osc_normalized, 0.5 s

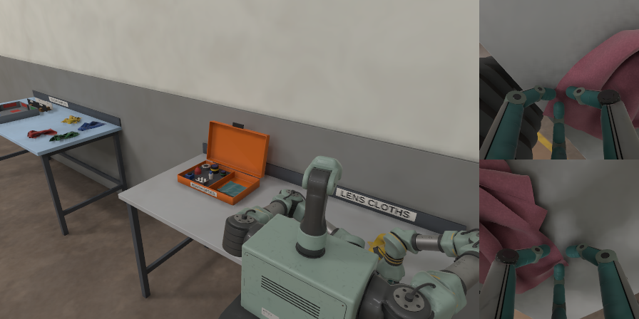R 476 -136 13, 3 0 -100, 35 -94 1, 28, tips 0 -24 144, 18 10 142, -18 10 142. L 337 -13 12, -1 2 -100, 100 -3 -2, 19, tips 0 21 143, 13 -7 141, -14 -8 141. Base. Camera -547 -220 966, 72 54 -43, 60 -80 1

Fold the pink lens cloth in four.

[0.000, -0.002, -0.001, 0.000, 0.004, 0.002, 0.44, 0.000, -0.040, 0.014, 0.063, 0.032, 0.021, -0.058, 0.033, 0.021, 0.000, 0.000, 0.000, 0.000, 0.000, 0.000, 0.34, 0.000, 0.084, 0.028, 0.080, -0.050, 0.031, -0.076, -0.046, 0.029, 0.000, 0.000, 0.000]
